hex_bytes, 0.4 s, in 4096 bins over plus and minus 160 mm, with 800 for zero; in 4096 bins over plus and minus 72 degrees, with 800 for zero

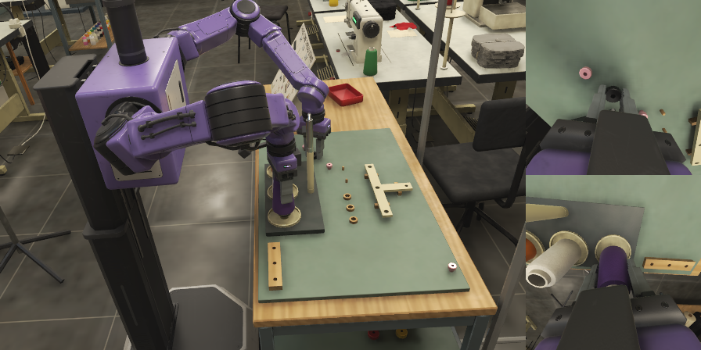R -2 676 896, -2 100 0, 26 0 -96, 49. L 105 759 1200, 0 100 0, 87 0 -50, 28. Base. Camera 1589, -4 57 82, 100 8 0

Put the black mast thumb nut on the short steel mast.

8088008C780080080094A805808809800800800FFF800800800
